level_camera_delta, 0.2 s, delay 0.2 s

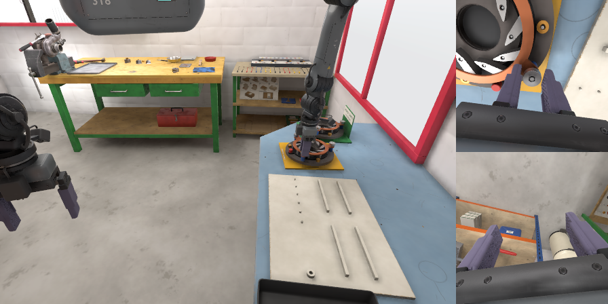R -362 354 352, 0 100 0, 95 0 30, 94. L 313 536 891, 0 100 0, -10 0 -99, 32. Base. Camera 613, -1 52 86, 100 1 0

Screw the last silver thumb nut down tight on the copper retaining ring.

R500500500 L500500499501398500500 B500500500
